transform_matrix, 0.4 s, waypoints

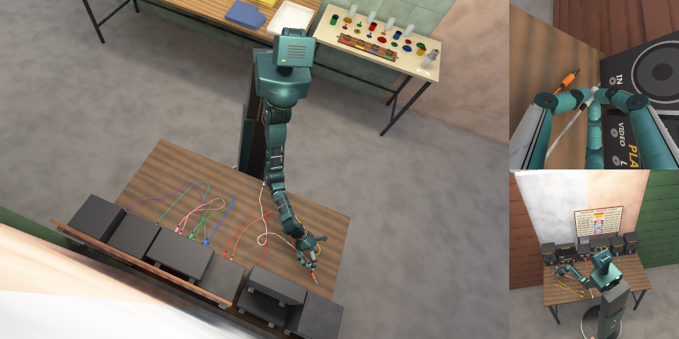R 643 185 102, 80 27 -53, 53 -73 42, 7, tips 0 -13 152, 8 4 150, -12 7 152. Base. Camera 807 -231 1374, -46 12 -88, 6 99 11
matrix: 0.274 0.531 0.802 0.643 0.621 -0.734 0.274 0.185 0.734 0.423 -0.531 0.102; gripper: 0.007; thumb: 0.000 -0.013 0.152; index: 0.008 0.004 0.150; middle: -0.012 0.007 0.152
base: 0.000 0.000 0.000

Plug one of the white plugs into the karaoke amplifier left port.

matrix: 0.301 0.546 0.782 0.643 0.628 -0.731 0.269 0.186 0.718 0.410 -0.562 0.057; gripper: 0.000; thumb: 0.000 -0.010 0.150; index: 0.007 0.005 0.151; middle: -0.008 0.003 0.151
